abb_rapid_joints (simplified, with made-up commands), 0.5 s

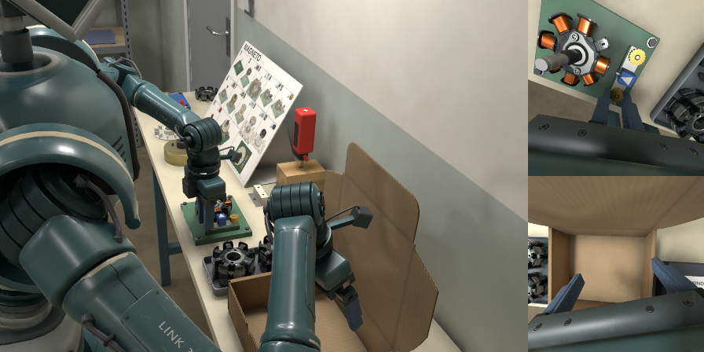R joints 46 50 -53 129 -128 93 49, 417 -178 148, 36 10 -93, 26 -97 0, 110. L joints 49 61 -76 127 -119 84 77, 322 229 46, 1 0 -100, 20 -98 0, 19. Torso joints 474. Base. Camera 96 -741 720, 30 82 -49, 94 -33 3
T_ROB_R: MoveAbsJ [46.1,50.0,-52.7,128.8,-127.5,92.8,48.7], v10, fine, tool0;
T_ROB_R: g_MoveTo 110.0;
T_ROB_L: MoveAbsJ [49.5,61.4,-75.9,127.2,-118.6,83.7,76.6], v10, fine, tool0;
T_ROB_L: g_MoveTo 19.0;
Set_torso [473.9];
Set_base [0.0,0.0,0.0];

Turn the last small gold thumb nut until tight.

T_ROB_R: MoveAbsJ [46.3,50.0,-52.6,128.8,-127.4,93.0,48.7], v10, fine, tool0;
T_ROB_L: MoveAbsJ [54.9,62.7,-81.8,127.0,-117.0,81.2,22.9], v50, fine, tool0;
T_ROB_L: g_MoveTo 29.0;
Set_torso [472.9];
Set_base [0.1,0.0,0.0];
